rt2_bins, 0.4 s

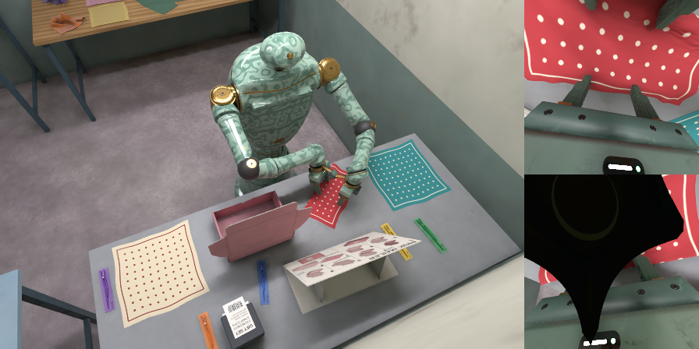R 457 83 831, 29 21 -93, 56 -83 -1, 70. L 542 144 827, -2 -1 -100, -55 83 0, 70. Base. Camera 1018 -470 2039, -50 22 -84, 39 92 1

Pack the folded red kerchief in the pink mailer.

0 128 127 126 128 128 128 93 128 128 126 128 128 128 93 128 128 128
